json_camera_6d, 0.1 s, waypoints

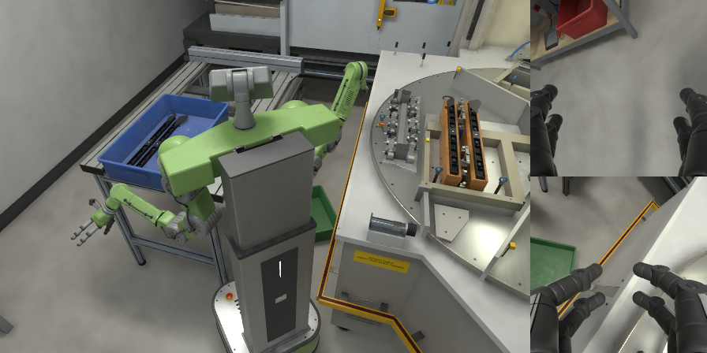R 432 -391 1743, 22 17 96, 83 -56 -9, 32, tips 18 -24 146, 18 24 146, -18 24 146, -18 -24 146. L -738 246 1537, -63 71 31, 29 -16 94, 126, tips 18 74 147, 18 -74 147, -18 -74 147, -18 74 147. Camera 1918, -4 -73 -68
{"right": {"position": [0.432, -0.391, 1.743], "rotation": [-0.518, -0.814, 0.263, 0.827, -0.555, -0.089], "gripper": 0.032, "thumb": [0.018, -0.024, 0.146], "index": [0.018, 0.024, 0.146], "middle": [-0.018, 0.024, 0.146], "ring": [-0.018, -0.024, 0.146]}, "left": {"position": [-0.738, 0.246, 1.537], "rotation": [-0.721, -0.684, 0.110, 0.293, -0.157, 0.943], "gripper": 0.126, "thumb": [0.018, 0.074, 0.147], "index": [0.018, -0.074, 0.147], "middle": [-0.018, -0.074, 0.147], "ring": [-0.018, 0.074, 0.147]}}

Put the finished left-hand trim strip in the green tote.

{"right": {"position": [0.477, -0.408, 1.718], "rotation": [-0.436, -0.862, 0.259, 0.867, -0.480, -0.134], "gripper": 0.033, "thumb": [0.018, -0.024, 0.146], "index": [0.018, 0.024, 0.147], "middle": [-0.018, 0.024, 0.147], "ring": [-0.018, -0.024, 0.147]}, "left": {"position": [-0.738, 0.246, 1.536], "rotation": [-0.721, -0.683, 0.118, 0.295, -0.148, 0.944], "gripper": 0.126, "thumb": [0.018, 0.074, 0.147], "index": [0.018, -0.074, 0.147], "middle": [-0.018, -0.074, 0.147], "ring": [-0.018, 0.074, 0.147]}}
